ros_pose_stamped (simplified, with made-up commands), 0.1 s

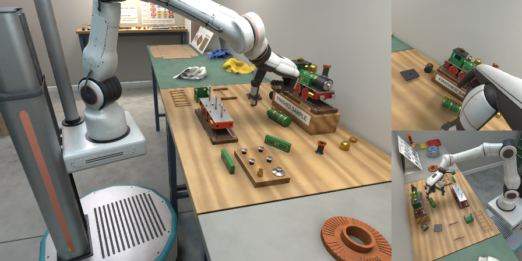R 583 -311 950, 18 19 -96, 98 -8 17, 74, tips 21 3 177, 22 134 179, 9 62 106, -14 57 94, -30 56 85. Base. Camera -11 -928 1260, 39 78 -48, 90 -44 1
pose: {position: {x: 0.5826, y: -0.3114, z: 0.9495}, orientation: {x: -0.723, y: -0.678, z: -0.133, w: 0.008}}
gripper: {position: 0.0744}
thumb: {thumb_x: 0.0214, thumb_y: 0.0026, thumb_z: 0.1767}
index: {index_x: 0.0216, index_y: 0.1342, index_z: 0.1786}
middle: {middle_x: 0.0085, middle_y: 0.0623, middle_z: 0.1061}
ring: {ring_x: -0.0138, ring_y: 0.0572, ring_z: 0.0937}
little: {little_x: -0.0300, little_y: 0.0557, little_z: 0.0845}
base: {forward: 0.0000, left: 0.0000, turn_left: 0.000}

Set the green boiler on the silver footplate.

pose: {position: {x: 0.6077, y: -0.3179, z: 0.9348}, orientation: {x: -0.715, y: -0.683, z: -0.150, w: 0.007}}
gripper: {position: 0.0587}
thumb: {thumb_x: 0.0214, thumb_y: 0.0152, thumb_z: 0.1767}
index: {index_x: 0.0216, index_y: 0.1241, index_z: 0.1786}
middle: {middle_x: 0.0086, middle_y: 0.0620, middle_z: 0.1066}
ring: {ring_x: -0.0139, ring_y: 0.0573, ring_z: 0.0929}
little: {little_x: -0.0304, little_y: 0.0558, little_z: 0.0849}
